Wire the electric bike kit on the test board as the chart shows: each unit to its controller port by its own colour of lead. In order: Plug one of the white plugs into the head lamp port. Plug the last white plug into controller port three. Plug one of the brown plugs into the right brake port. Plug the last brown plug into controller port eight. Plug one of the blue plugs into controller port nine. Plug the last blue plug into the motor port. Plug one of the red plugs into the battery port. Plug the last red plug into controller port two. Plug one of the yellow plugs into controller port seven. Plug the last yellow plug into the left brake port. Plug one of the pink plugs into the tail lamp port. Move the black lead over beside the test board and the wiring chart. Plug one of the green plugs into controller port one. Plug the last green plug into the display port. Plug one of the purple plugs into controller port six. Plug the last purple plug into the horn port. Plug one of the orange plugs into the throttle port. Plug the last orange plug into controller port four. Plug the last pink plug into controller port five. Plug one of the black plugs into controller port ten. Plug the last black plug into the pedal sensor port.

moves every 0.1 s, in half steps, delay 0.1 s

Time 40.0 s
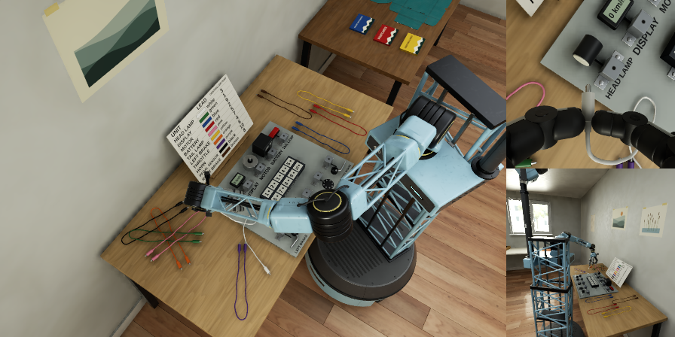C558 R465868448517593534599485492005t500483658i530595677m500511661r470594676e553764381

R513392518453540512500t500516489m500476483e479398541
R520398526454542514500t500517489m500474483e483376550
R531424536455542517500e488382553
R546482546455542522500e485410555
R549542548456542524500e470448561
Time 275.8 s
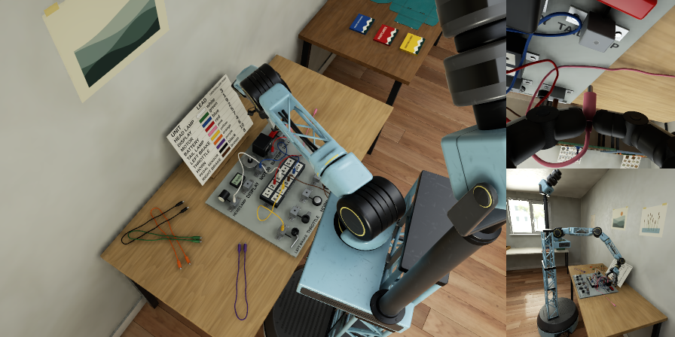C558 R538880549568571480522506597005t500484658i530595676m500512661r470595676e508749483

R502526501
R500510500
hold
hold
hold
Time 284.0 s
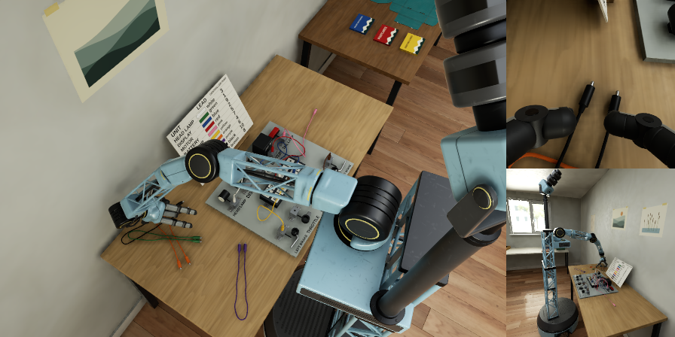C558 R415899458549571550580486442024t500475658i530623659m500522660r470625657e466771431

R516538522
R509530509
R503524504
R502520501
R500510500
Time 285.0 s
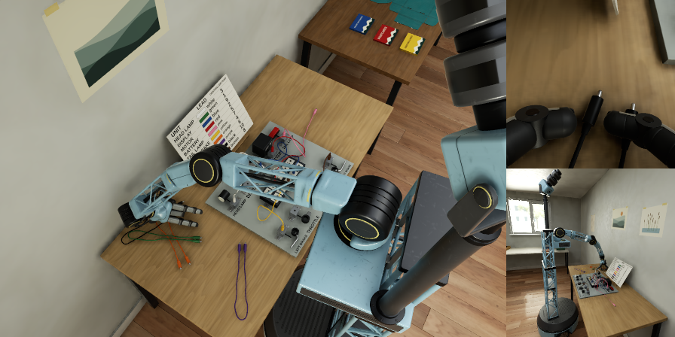C558 R419909463548571551581487442023t500476658i530623659m500522660r470625657e468779432

Rt500504500m500495500
Rt500504500m500495500
Rm500495500
Rt500504500m500495500
Rt500504500m500495500
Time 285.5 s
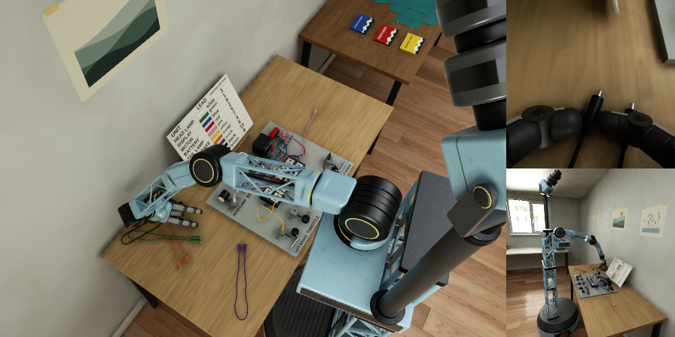C558 R419909463548571551581487442010t500481658i530622659m500514660r470625657e468779432

Rt500501500m500499500
Rt500502498i500501499m500495497r500498502
R500498500i500500499r500496503
R500482500t500503498i500499500m500493497
R500462500i500499500r500497503
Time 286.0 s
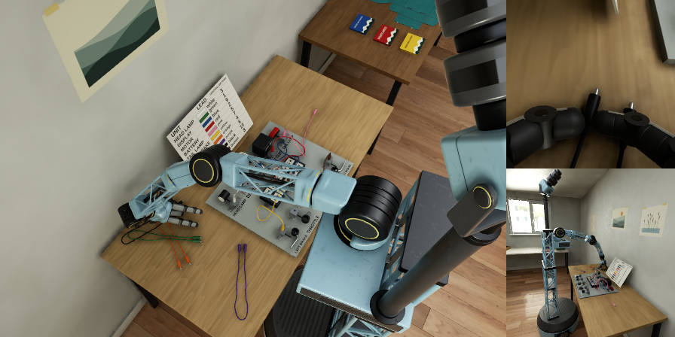C558 R419909463548571551581487442006t500483658i530620661m500512660r470623658e468779432

R499440502t500504498i500500499m500493497r500493506
R502430501t500505498i500501500m500492496r500492506
R500436500t500506497i500501499r500494505
R501454498i500501499m500491495r500496503
R500478500t500507496i500498501m500490494r500496502
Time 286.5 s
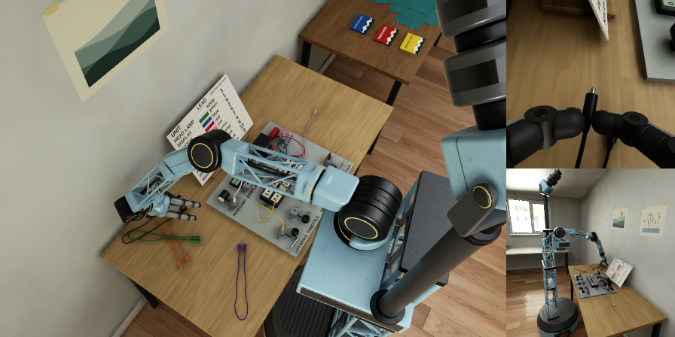C558 R419895463548571552581488443005t500483658i530615665m500511660r470614666e468764437

R499492502i500494504m500489494r500498501
Rt500508496i500492505m500488493r500495503
Ri500492505m500487493r500492505
R499496497501500503500i500492505
R497482494503500508500i500492505r500492504
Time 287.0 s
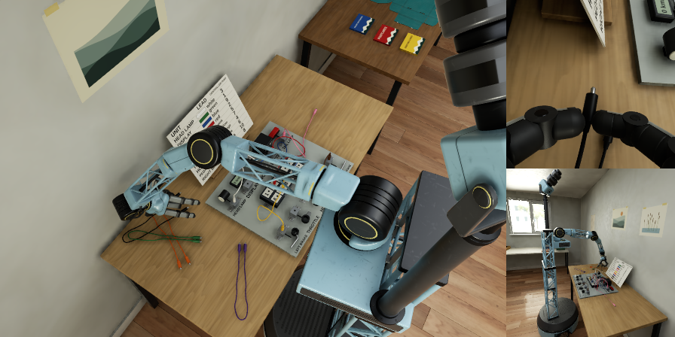C558 R419892463548571551581487442005t500483658i530608670m500511660r470608670e468762438

R490462488506502514500i500493504r500494503
R484436478513502523500r500494503
R478416468516502531500r500494503
R474404464517504536500t500510495i500498501m500485491
R472402463520504540500t500511493m500483489
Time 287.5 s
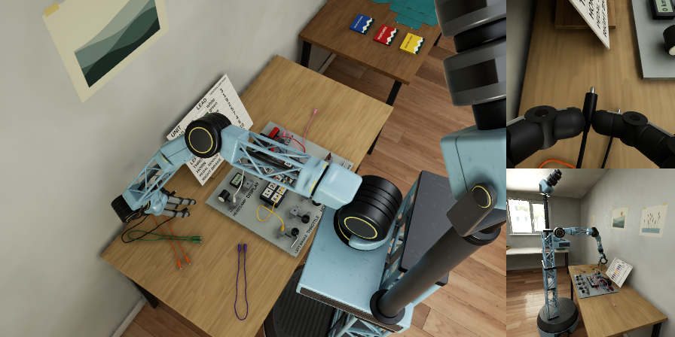C558 R415879458536573557581506441005t500483658i530599675m500511661r470597675e468745439

R473410461522504541500t500512493m500482488r500499500
R473416461520502540500t500513493m500480488r500502499e501418471
R471422460521502538500t500513492i500501499m500480487r500503498e501430464
R472426463523502539500t500514492m500479487r500504498e496440455
R471430460523500539500t500514491m500478485e495448450
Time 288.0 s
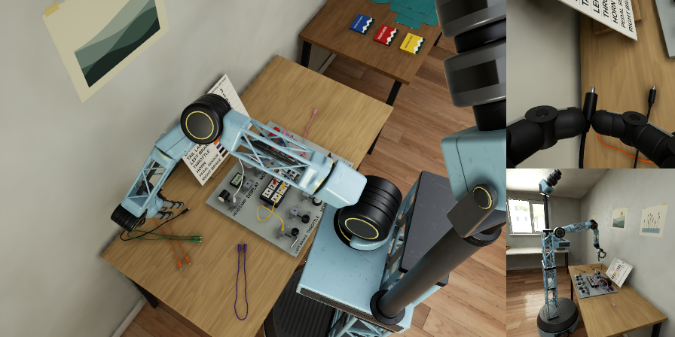C558 R407855449510570571569546444005t500483659i530598675m500511661r470596676e468719432

R471430460524498540500t500515491i500501499r500502499e492456446
R473432461524498540500m500477484
R473430461525498538500
R470422462526498536500t500516490i500499501m500476483r500499501
R470412462526498536500
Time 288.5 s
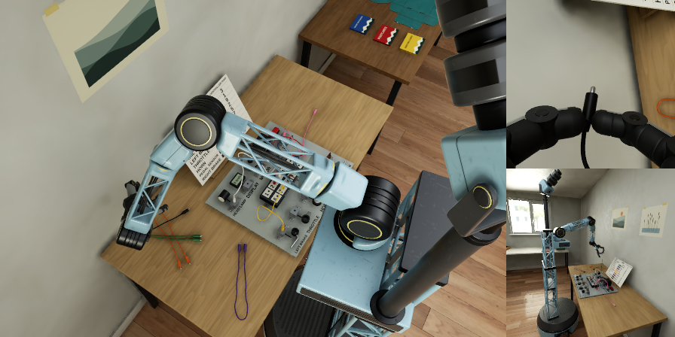C558 R398836439487552584546579459005t500483659i530599674m500511661r470599674e466708418

R478402468522496532500t500517489i500497501m500475482r500497501
R484392478517496524500
R492384489510496516500
R496384495504496509500i500499501m500474482r500499501
R498392499500496504500t500515490i500498501m500476484r500498501
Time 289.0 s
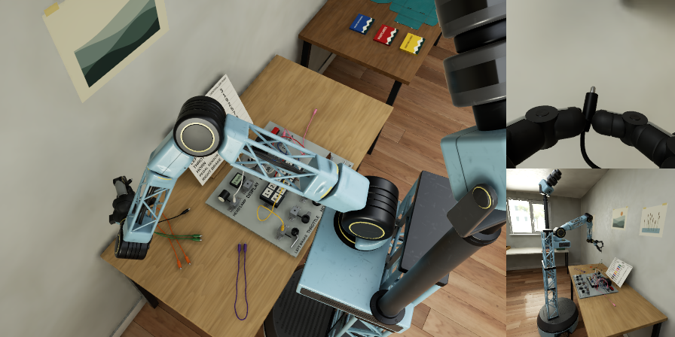C558 R392808432473532591525594475005t500483659i530596675m500511661r470596675e469694407

R501404498499496502500t500512493i500496502m500481488r500496502
R502426501t500509494m500485491
R501446503499498502500i500499501r500499501
R499452502t500509495m500486492
R499446502i500501500r500501500
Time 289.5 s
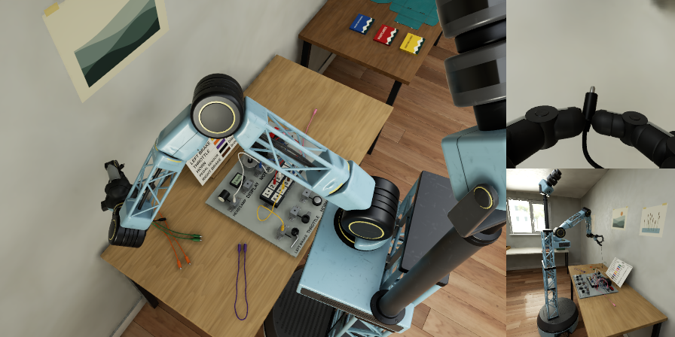C558 R392786431469532589523594475005t500483659i530593677m500511661r470593677e480677407

R502450501i500501499
R500456500r500501499
R500462500
R500464500
R502464501
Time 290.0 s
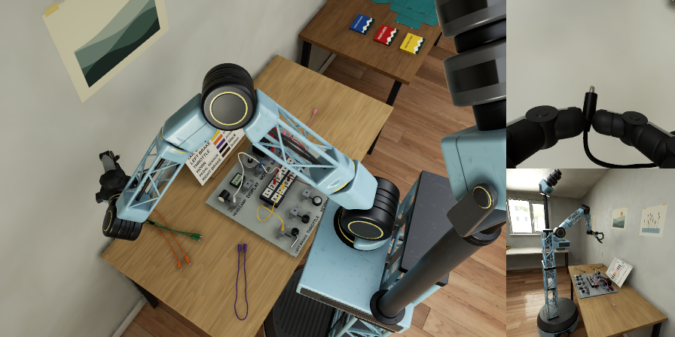C558 R392773432468532589523594475005t500483659i530594676m500511661r470594677e486669406

R500460500
R500458500
R500456500
R500454500e521480502
R500454500
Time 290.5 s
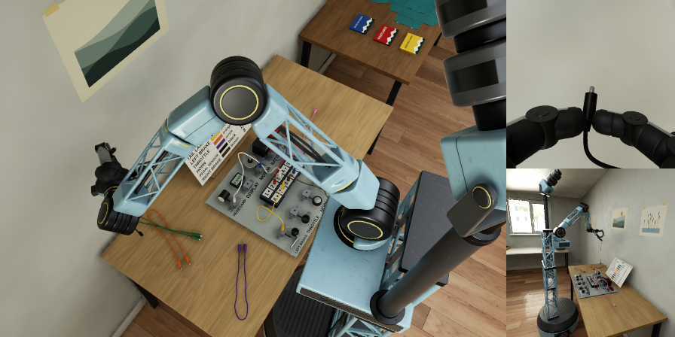C558 R392763432469532589523594475005t500483659i530594676m500511661r470594676e492663405

R500460500
R502472501
R500484500
hold
hold
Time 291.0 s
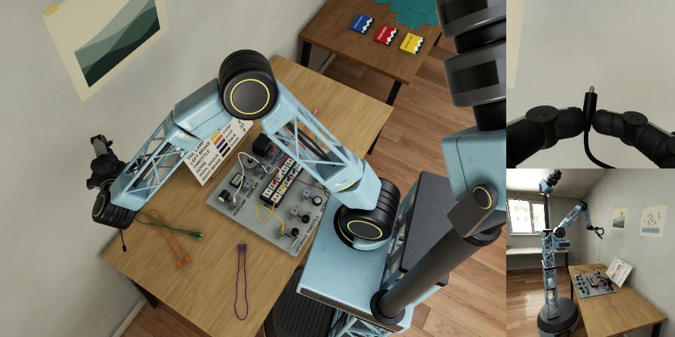C558 R392754431468532589523594475005t500483659i530594676m500511661r470594676e496659405

hold
hold
hold
hold
hold
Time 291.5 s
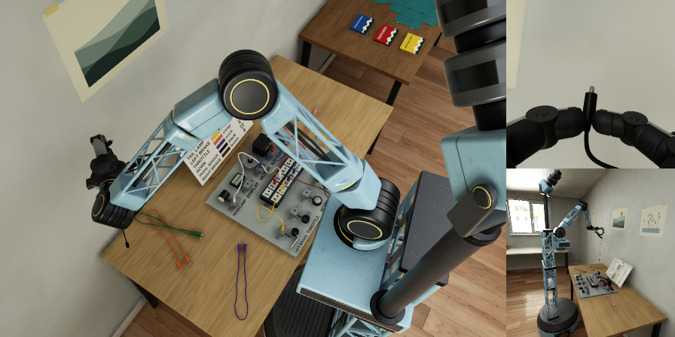C558 R392754431469532590523594475005t500483659i530594676m500511661r470594676e496659405

hold
hold
hold
hold
hold
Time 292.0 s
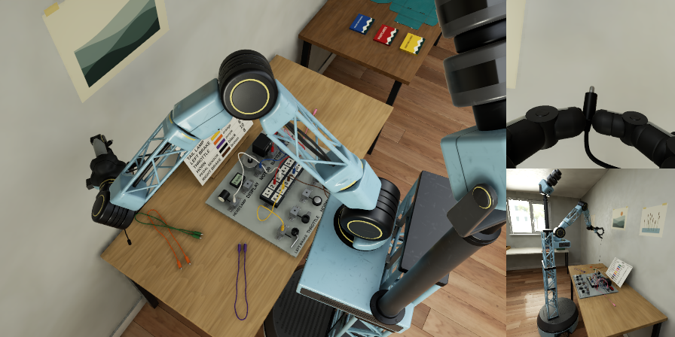C558 R392754431469532590523594475005t500483659i530594676m500511661r470594676e496659405

hold
hold
hold
hold
hold
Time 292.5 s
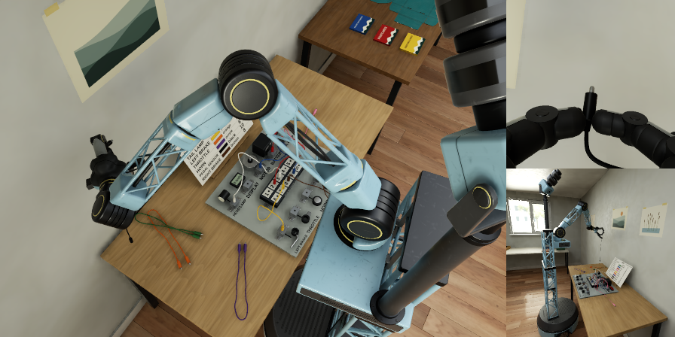C558 R392754431469532590523594475005t500483659i530594676m500511661r470594676e496659405

hold
hold
Rt500508495m500485490
hold
hold
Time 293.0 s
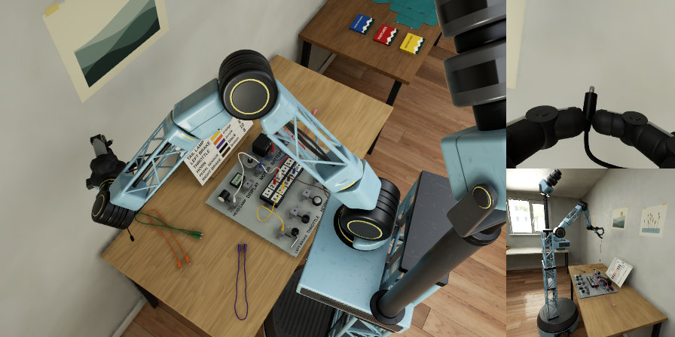C558 R392754431469532590523594475005t500483659i530594676m500511661r470594676e496659405

hold
hold
hold
hold
hold
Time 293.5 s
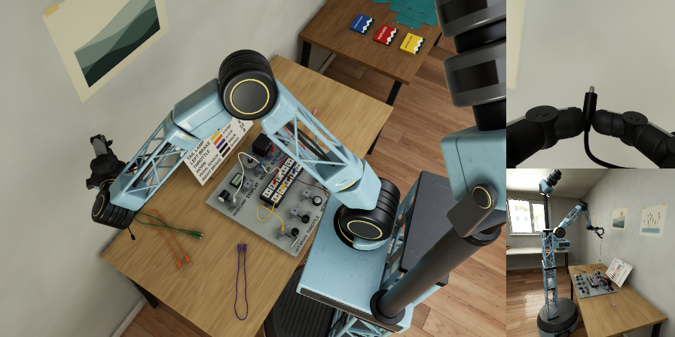C558 R392754431469532590523594475005t500483659i530594676m500511661r470594676e496659405

hold
hold
hold
hold
hold
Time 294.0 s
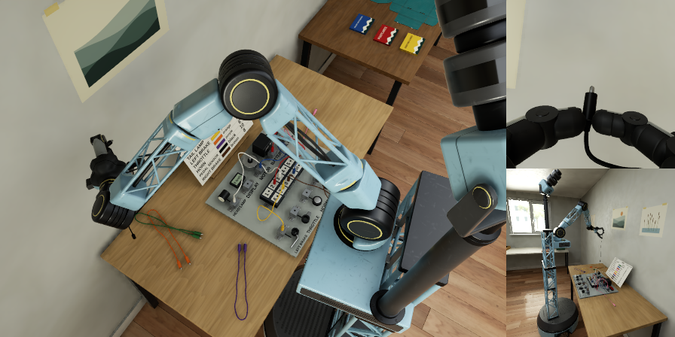C558 R392754431469532590523594475005t500483659i530594676m500511661r470594676e496659405

hold
hold
hold
hold
hold
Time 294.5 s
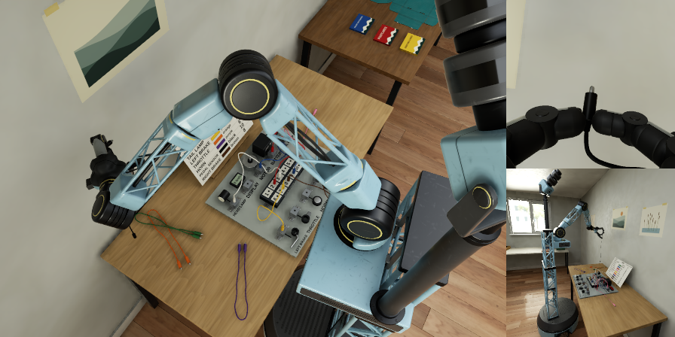C558 R392754431469532590523594475005t500483659i530594676m500511661r470594676e496659405

hold
hold
hold
hold
hold
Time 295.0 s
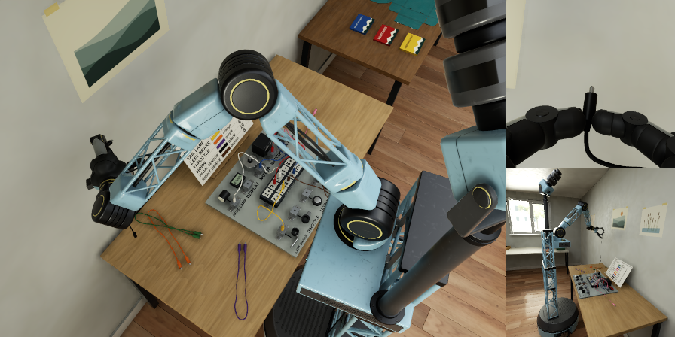C558 R392754431469532590523594475005t500483659i530594676m500511661r470594676e496659405

hold
hold
hold
hold
hold
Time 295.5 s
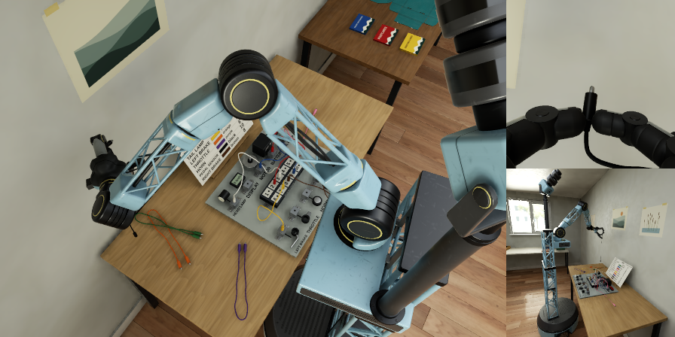C558 R392754431469532590523594475005t500483659i530594676m500511661r470594676e496659405

hold
R502474501
R502446501
R502426501m500484489
R504420502t500508496m500485490
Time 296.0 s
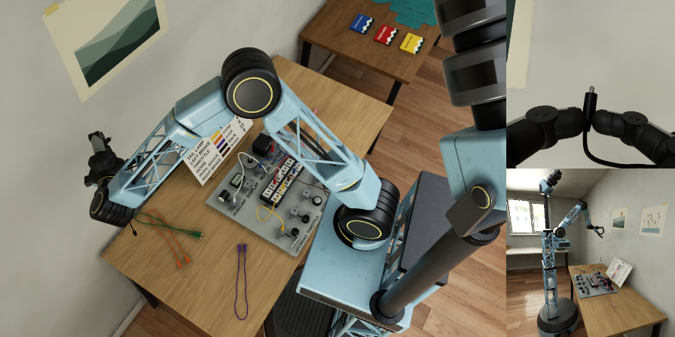C558 R392748432469532590523594475005t500483659i530594676m500511661r470594676e499656405

R519430512500504500500t500509495m500483488
R539444525500508500500t500511494m500480486
R566464541500512500500t500513493m500478485
R584480555500514500500t500510494i500498501m500483488r500498501
R590492561500516500500t500509495i500499501m500485490
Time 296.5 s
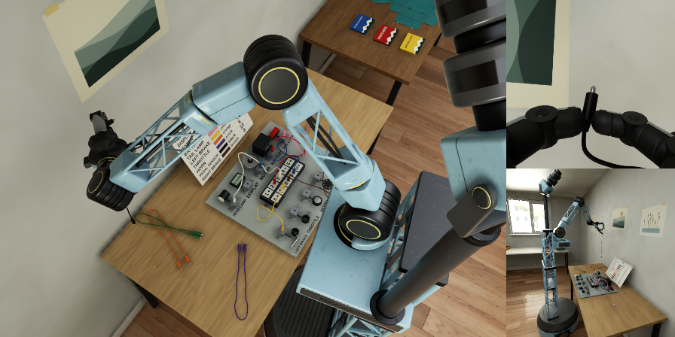C558 R400732436473532591522594474005t500483660i530594676m500511661r470594676e511647403

R593498560500516500500t500511493m500484489r500499500
R593502560500516500500t500513492i500501500m500482488r500501500
R593500560500516500500t500515490m500480486e548478507
R593500560500518500500t500516489m500478485
R592500562498518499500t500518488m500476483
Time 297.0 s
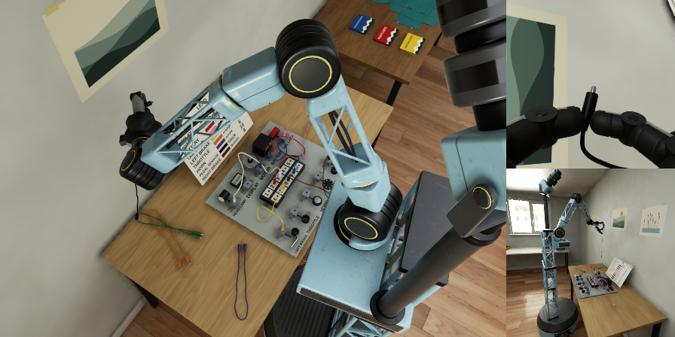C558 R425731452485531594518594471004t500482660i530594677m500510660r470594676e526639404

R591500559498516499500
R591500559500516500500t500518487
R593500560500518500500m500477485
R590500561500518500500t500520486m500477486
R590500561500516500500t500516489m500482490
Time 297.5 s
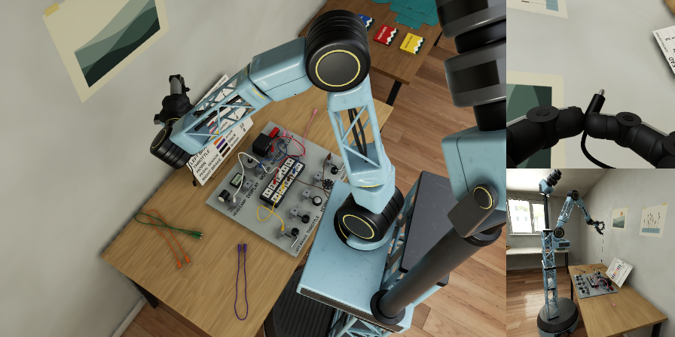C558 R451731468499531595513594469000t500486658i530594677m500503655r470595677e539633402

R591500559501516498500t500516490
R593500560499516497500
R591500559498516499500m500481489
R574500548500514500500t500516489
R537498524500508500500
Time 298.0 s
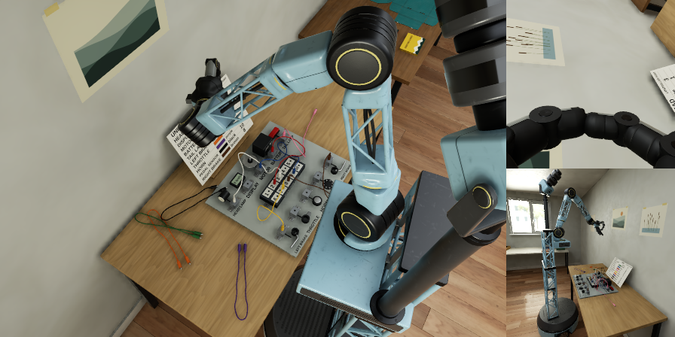C558 R476731484512532594509594467000t500486659i530594677m500503656r470595677e549630400

Rt500514491i500496501m500484491r500496502
Rt500510493i500493503m500489495r500492503
R499500497t500506495i500491503m500495498r500491503
Rt500502497i500491503m500501501r500492503
Rt500501498i500496501m500504502r500497501
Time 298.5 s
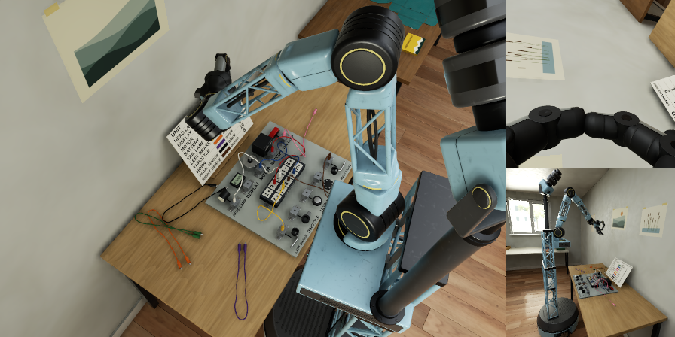C558 R481731487516532594508594467000t500485659i530588679m500503656r470588679e551629400

Rt500497498i500512495m500509503r500512495
R499500502t500491500i500523490m500516503r500524488
Rt500489500i500536480m500517502r500535480
hold
Ri500518486r500517487
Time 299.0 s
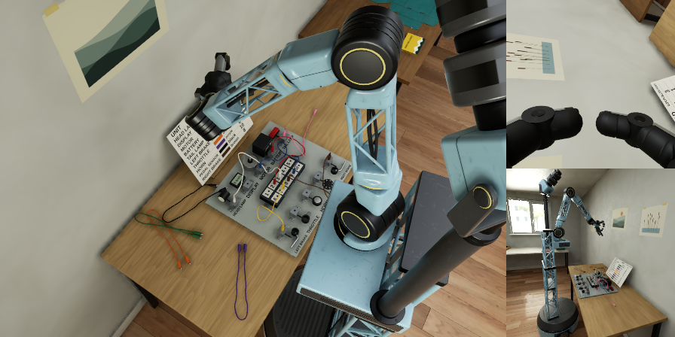C558 R481731487516532594508594467016t500479658i530607670m500518659r470607670e551629400

Rt500499500r500507494
Rm500500501
R499504497i500503497m500499500
R495518493496502498500i500503497m500499500
R487540486490504497500i500503497
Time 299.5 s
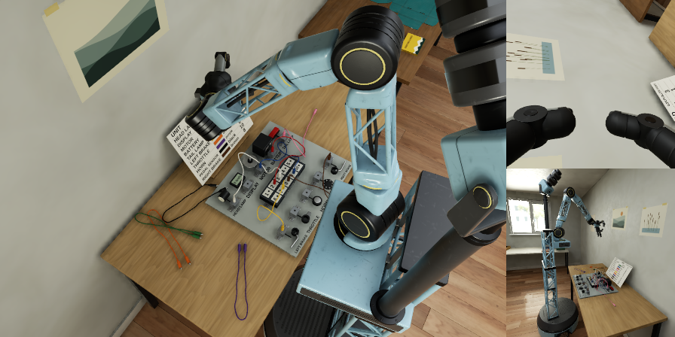C558 R481732487516532594508594467026t500475658i530620661m500523660r470625657e550629400

R477566479482508495500t500501500i500503497m500499500
R472586472479510493500i500506494
R467600465475510491500i500507494
R466610462473512491500
R466612462473512491500i500504497
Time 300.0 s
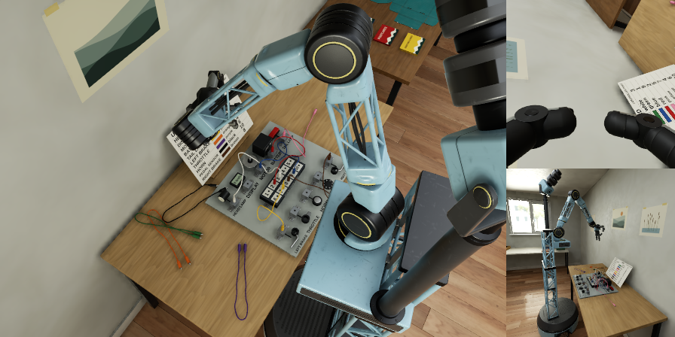C558 R475750480524545586510587452024t500475658i530619662m500522660r470625657e537635409

R465614464471512491500i500503497e424556559
R466612462471512491500e427560561
R466612462471510491500e427564557
R465612464472510492500e429568553
R464612461472510492500e433574551
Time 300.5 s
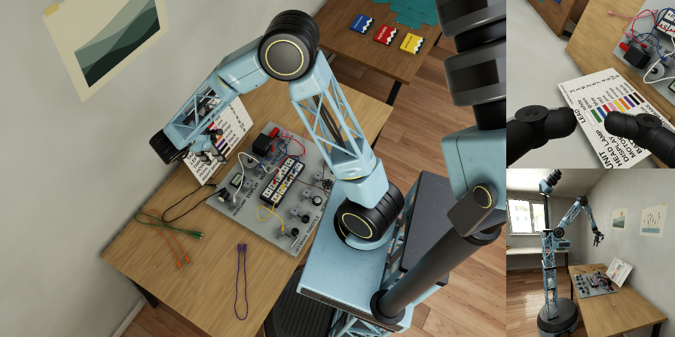C558 R465784469539563567510570429024t500475658i530625657m500522660r470625657e512655428

R466612462470510493500e437580551
R465612464470510493500e442584551
R467612465471510494500e443590549
R467614465471510494500
R466614462471508494500
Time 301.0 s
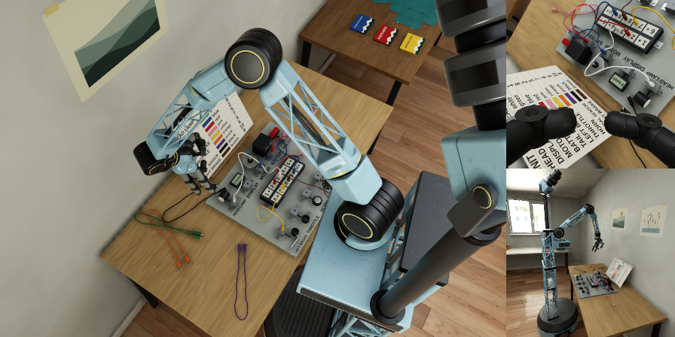C558 R456812459548574547507551414024t500475658i530625657m500522660r470625657e498674438

R466612462471508494500
R465612464471508494500
R465614464471508496500
R465614464471508496500e469620538
R467612465471508496500
